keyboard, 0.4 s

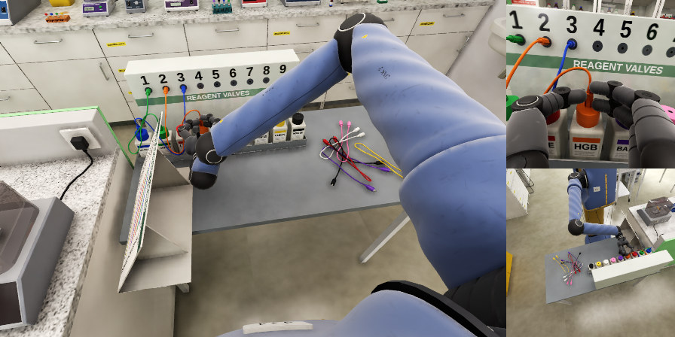R -185 549 683, -16 2 99, 99 -1 16, 5, tips 0 -17 158, 15 7 161, -15 13 160. Base. Camera 1509, 0 77 64, 100 0 0

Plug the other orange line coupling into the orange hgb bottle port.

> f4 s1 i2 j1 x5
